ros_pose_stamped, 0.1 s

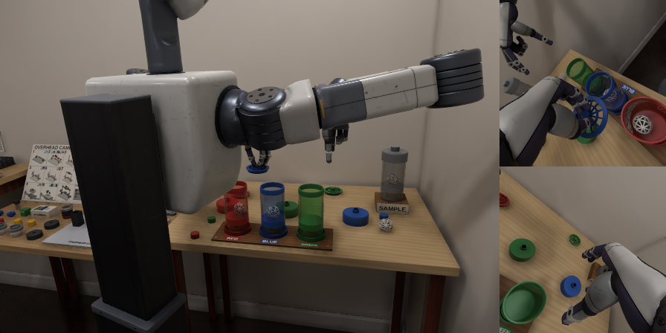R 506 -220 1094, 4 1 -100, 96 26 4, 96, tips 15 -12 123, 24 106 124, 7 107 125, -10 41 66, -22 40 60. L 459 14 1050, 0 1 -100, 9 100 1, 7, tips 15 -36 124, 24 -58 125, 6 -58 125, -11 -43 56, -22 -42 51. Base. Camera -520 -517 1391, 83 47 -30, 48 -87 -5
right_pose: {position: {x: 0.5055, y: -0.2204, z: 1.0937}, orientation: {x: 0.606, y: 0.795, z: 0.015, w: 0.012}}
right_gripper: {position: 0.0960}
right_thumb: {thumb_x: 0.0153, thumb_y: -0.0123, thumb_z: 0.1228}
right_index: {index_x: 0.0239, index_y: 0.1055, index_z: 0.1240}
right_middle: {middle_x: 0.0065, middle_y: 0.1069, middle_z: 0.1251}
right_ring: {ring_x: -0.0097, ring_y: 0.0407, ring_z: 0.0659}
right_little: {little_x: -0.0218, little_y: 0.0396, little_z: 0.0595}
left_pose: {position: {x: 0.4589, y: 0.0143, z: 1.0503}, orientation: {x: -0.048, y: -0.999, z: -0.004, w: 0.000}}
left_gripper: {position: 0.0074}
left_thumb: {thumb_x: 0.0151, thumb_y: -0.0359, thumb_z: 0.1236}
left_index: {index_x: 0.0235, index_y: -0.0583, index_z: 0.1245}
left_middle: {middle_x: 0.0061, middle_y: -0.0583, middle_z: 0.1251}
left_ring: {ring_x: -0.0105, ring_y: -0.0433, ring_z: 0.0557}
left_little: {little_x: -0.0221, little_y: -0.0417, little_z: 0.0509}
base: {forward: 0.0000, left: 0.0000, turn_left: 0.000}

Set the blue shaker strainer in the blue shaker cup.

right_pose: {position: {x: 0.5054, y: -0.2205, z: 1.0935}, orientation: {x: 0.606, y: 0.795, z: 0.016, w: 0.012}}
right_index: {index_x: 0.0247, index_y: 0.1063, index_z: 0.1241}
right_little: {little_x: -0.0216, little_y: 0.0396, little_z: 0.0596}
left_pose: {position: {x: 0.4292, y: -0.0361, z: 1.0475}, orientation: {x: -0.104, y: -0.995, z: 0.001, w: -0.001}}
left_gripper: {position: 0.0000}
left_thumb: {thumb_x: 0.0153, thumb_y: -0.0452, thumb_z: 0.1206}
left_index: {index_x: 0.0227, index_y: -0.0536, index_z: 0.1230}
left_middle: {middle_x: 0.0058, middle_y: -0.0528, middle_z: 0.1226}
left_ring: {ring_x: -0.0103, ring_y: -0.0430, ring_z: 0.0556}
left_little: {little_x: -0.0214, little_y: -0.0409, little_z: 0.0515}
